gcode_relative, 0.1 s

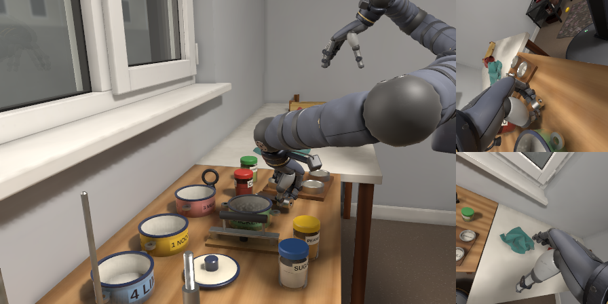R 431 -88 332, 0 0 -100, 100 0 0, 96, tips 15 -12 123, 21 106 124, 4 106 125, -13 107 122, -28 104 102. L 390 335 32, 24 -1 -97, 5 100 0, 20, tips 15 -29 124, 24 -64 125, 6 -64 125, -10 -42 57, -22 -41 52. Camera -39 1083 413, 60 -75 -28, -78 -62 -3

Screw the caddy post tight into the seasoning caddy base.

T2 G91 G1 X-0.9 Y-1.4 Z-1.0 A0.0 B0.0 C-4.6 S4.9
